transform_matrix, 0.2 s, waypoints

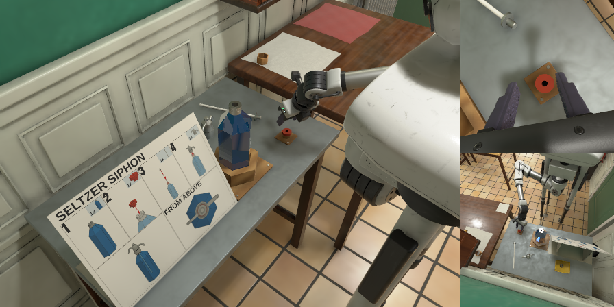R 632 -219 848, 45 -12 -89, -24 -97 1, 48. Base. Camera 72 531 1632, 52 -46 -72, -67 -74 -1
matrix: 0.861 -0.243 0.447 0.632 -0.211 -0.970 -0.121 -0.219 0.463 0.010 -0.886 0.848; gripper: 0.048
base: 0.000 0.000 0.000

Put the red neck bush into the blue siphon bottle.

matrix: 0.854 -0.256 0.453 0.624 -0.222 -0.967 -0.127 -0.225 0.470 0.008 -0.883 0.827
